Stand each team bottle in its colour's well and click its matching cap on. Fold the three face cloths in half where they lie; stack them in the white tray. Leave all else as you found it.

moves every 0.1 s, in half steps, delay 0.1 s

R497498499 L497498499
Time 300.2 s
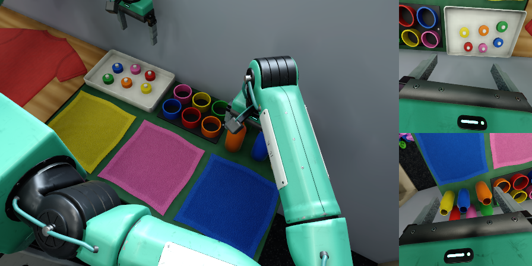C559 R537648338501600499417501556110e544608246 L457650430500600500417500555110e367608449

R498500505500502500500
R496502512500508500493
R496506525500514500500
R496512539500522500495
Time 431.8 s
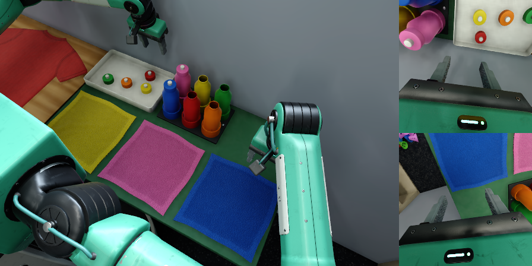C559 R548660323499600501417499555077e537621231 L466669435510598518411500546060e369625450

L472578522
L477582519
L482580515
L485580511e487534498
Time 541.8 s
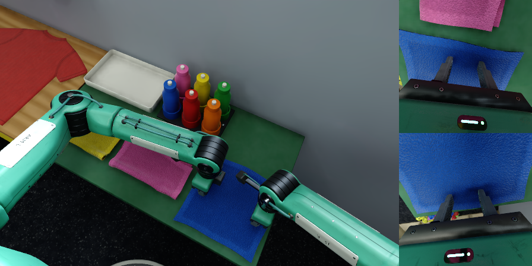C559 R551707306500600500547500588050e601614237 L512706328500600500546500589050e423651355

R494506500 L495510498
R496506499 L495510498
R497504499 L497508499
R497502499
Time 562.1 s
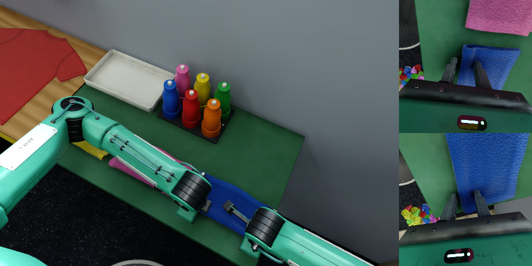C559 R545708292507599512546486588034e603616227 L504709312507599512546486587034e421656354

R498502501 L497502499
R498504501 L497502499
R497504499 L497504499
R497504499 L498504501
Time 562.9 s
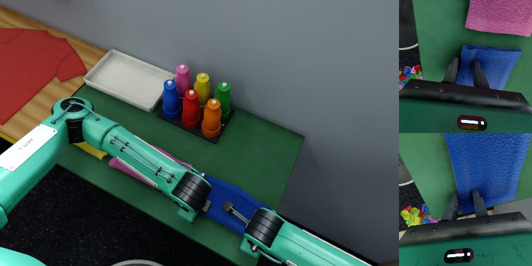C559 R545709292507599513546486588026e603617228 L504710312507599512546486587029e421657354

hold
hold
R497502497500500500495 L497504499500500500492
hold
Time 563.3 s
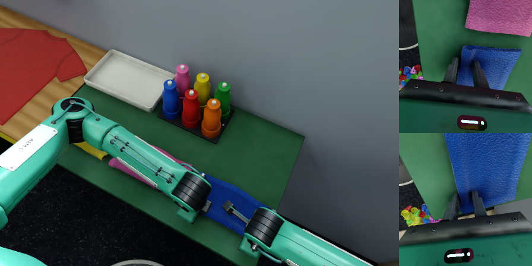C559 R545709292507599513546485588022e603617228 L504710312507599513546485587021e421657354

R497504497 L497502499
hold
R497502497498500501493 L497502497498500501493
hold
R496504495498500501497 L497504497
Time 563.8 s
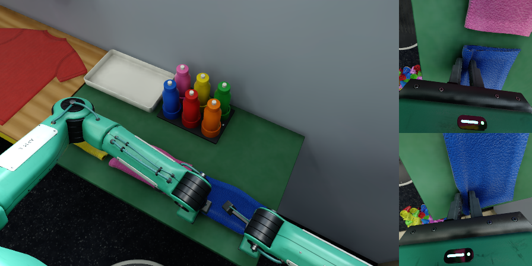C559 R545709293507599513546485588015e603617228 L505710313507599513546485587015e421656354

hold
R496502495498500501494 L497504497500500500494
hold
hold
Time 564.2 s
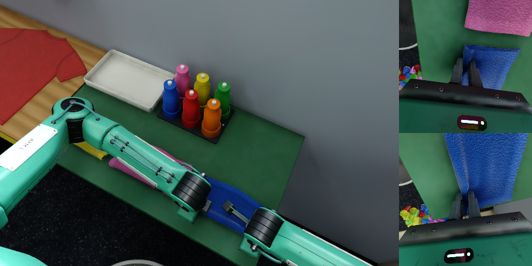C559 R545709292507599513546485588010e603617228 L505710312508599513546485587012e421656354

hold
R499504496498500501495 L497502497498500501494
L497502497498500501494
R497504497498502501495 L496504499498500501495
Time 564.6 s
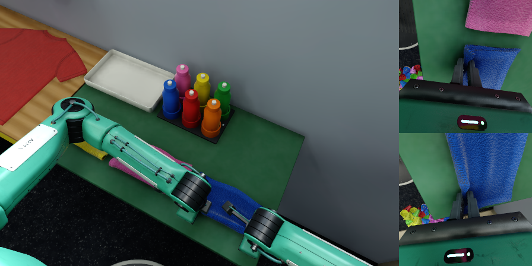C559 R545709292507599513546485588009e603617228 L505710312508599513546485587009e421656354

R497502497498502501495 L496504499499500503495
hold
hold
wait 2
R499498498500500500500 L497500499500500500500
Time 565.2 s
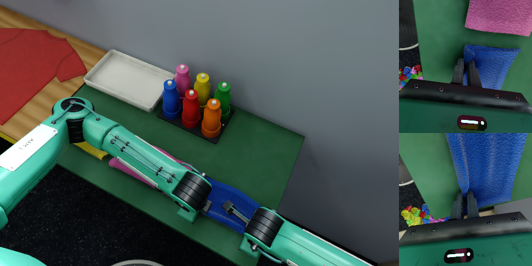C559 R545709292507599513546486587007e603617228 L504710312507599513546486587008e422656354

R500492500 L498492501
R501482502 L499482504
R501472504502500499500 L500472506502500499500
R503462508504500499500 L503462508503500497500
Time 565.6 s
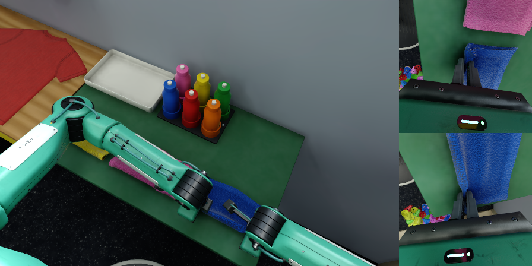C559 R545705293507599513546485587005e603615226 L505706313507599513546485587007e422654354

R504454511503500497500 L503454509503500497500
R506452513503500497500 L505450513504500499500
R508450518503500497500 L506450517504500499500
R509450520503500497500e497472499 L509450520506500498500
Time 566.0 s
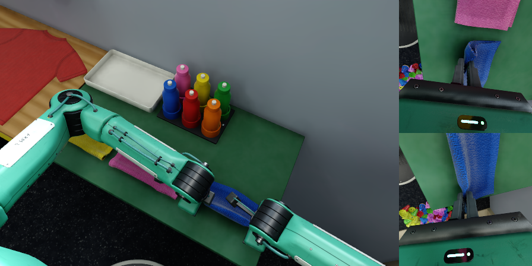C559 R547694297509598516546482587005e603611224 L507694317509598516546482587007e423649356

R510452522504500499500e496472499 L510452522
R510454524504500499500 L510454524503500497500
R513454527503500497500 L511456526505500496500
R513456527503500497500 L512456528
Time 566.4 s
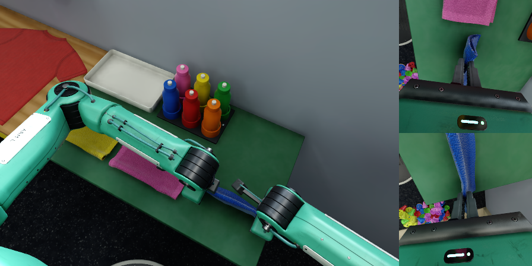C559 R550684302510598518545479587005e603605224 L510684323511598519546478586007e424643357

R512456528506500498500 L512456528504500499500
R512458528506500498500 L513456527504498499500
R511460526503500497500 L512460523504500499500
R509466520503500497500 L507466521504500499500
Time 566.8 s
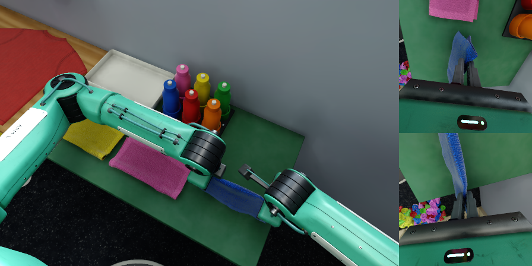C559 R553676308511597521545476586005e602602224 L513676328511597521545476586007e425637358

R508472516 L506472517503500497500
R504480511 L504480511
R501486508502500499500 L501486508502500499500
hold
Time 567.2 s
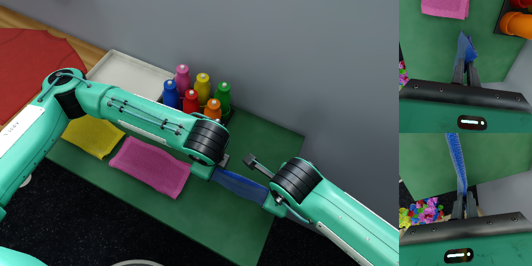C559 R554671311512597523545475586005e602601224 L514672331512597523545474586007e425634358

hold
L497498499
hold
hold
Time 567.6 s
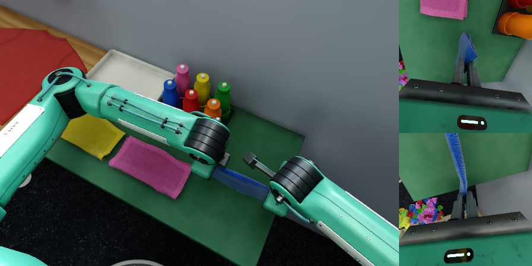C559 R554671311512597523545474586005e602601224 L514672331512597523545474586007e425634358

hold
hold
hold
hold
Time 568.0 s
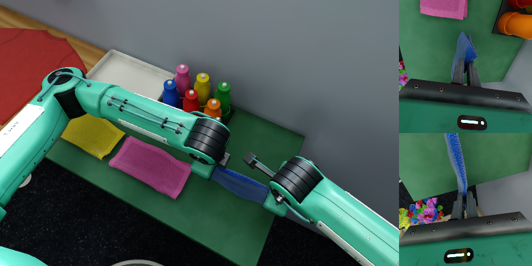C559 R554671311512597523545474586005e602601224 L514672331512597523545474586007e425634358

B500505500
B500516500
B500528499
R491494503 B500539499
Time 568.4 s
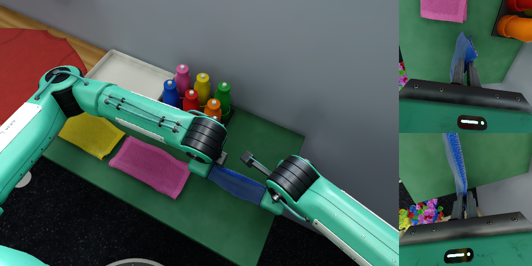C559 R549671313511597523545474585005e596601228 L509672334512597523545474586007e419634362

R494496502499500498500 B500549500
B500555500
R499498498 B500560499
B500563499
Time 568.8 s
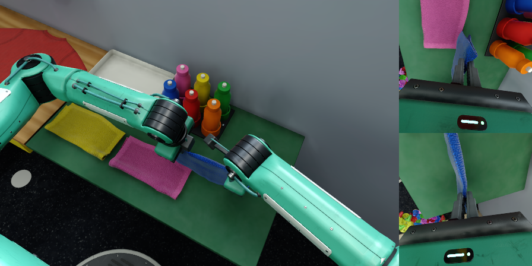C559 R528671325512597523545475586005e575601238 L488672345512597523545474586007e398634373

B500563500
B500561500
R497498499 B500556500
B500548500
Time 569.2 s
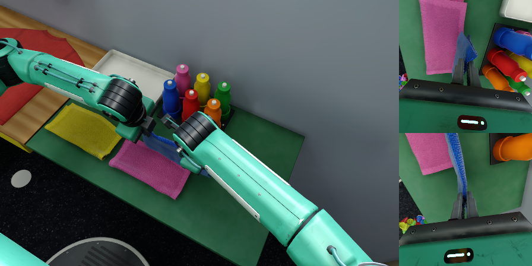C559 R504671337512597522545474586005e551601250 L463672358512597523545474586007e375634385

B500539499
B500529499
B500517500
hold
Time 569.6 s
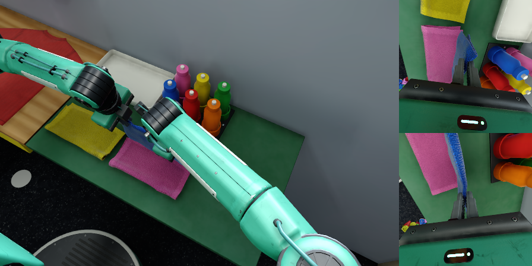C559 R492671344512597522545474585005e539601256 L452672364513597522545474585007e363634391

hold
B500500500
hold
hold
